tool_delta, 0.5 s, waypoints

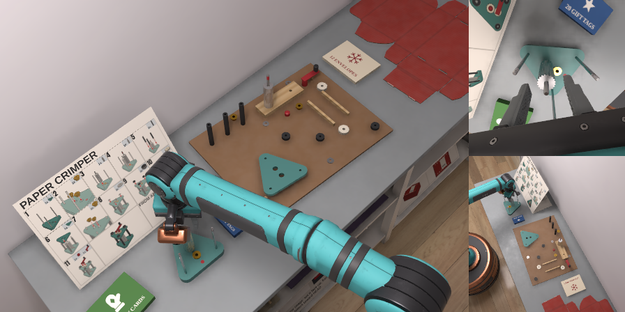R -213 1258 675, 0 100 0, 100 0 -7, 48. Camera 1403, -6 82 57, 100 7 0

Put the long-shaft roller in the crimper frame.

R626550452500500497499
